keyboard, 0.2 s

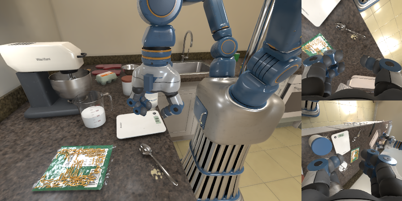R 39 100 720, 3 71 -70, 3 -70 -71, 34, tips 0 -29 115, 15 28 117, -15 28 117. L 10 188 282, -1 100 -1, 91 0 -41, 31, tips 0 28 108, 15 -25 109, -15 -25 109. Camera 1343, 0 50 87, 100 0 0

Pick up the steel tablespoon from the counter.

R> d1 f17 s10 k6 x4 thumb 0 -6 2 index 0 4 1 middle 0 4 1 L> d6 f20 s3 e15 x5 thumb 0 -1 1 index 0 1 1 middle 0 1 1
